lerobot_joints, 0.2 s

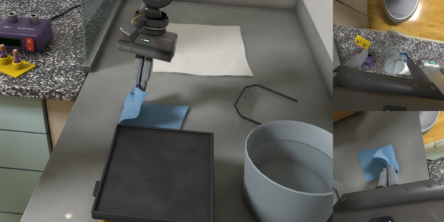R joints -31 125 3 87 -68 39 104, 388 -615 80, -17 11 -98, 6 99 10, 3. L joints 149 -16 -124 81 -41 63 -162, 449 -85 272, 0 0 -100, 0 100 0, 110. Torso joints 693. Camera -335 -761 557, 80 10 -59, 16 -99 5
{"right_j1.pos": -31.3, "right_j2.pos": 125.0, "right_j3.pos": 3.5, "right_j4.pos": 87.3, "right_j5.pos": -68.1, "right_j6.pos": 39.2, "right_j7.pos": 104.4, "right_grip.pos": 2, "left_j1.pos": 149.2, "left_j2.pos": -15.6, "left_j3.pos": -123.9, "left_j4.pos": 80.8, "left_j5.pos": -41.3, "left_j6.pos": 63.3, "left_j7.pos": -162.3, "left_grip.pos": 100, "t1.pos": 692.5}

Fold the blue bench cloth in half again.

{"right_j1.pos": -31.7, "right_j2.pos": 124.8, "right_j3.pos": 3.3, "right_j4.pos": 86.1, "right_j5.pos": -68.1, "right_j6.pos": 40.5, "right_j7.pos": 103.6, "right_grip.pos": 0, "left_j1.pos": 149.2, "left_j2.pos": -15.6, "left_j3.pos": -123.9, "left_j4.pos": 80.8, "left_j5.pos": -41.3, "left_j6.pos": 63.3, "left_j7.pos": -162.3, "left_grip.pos": 100, "t1.pos": 692.4}
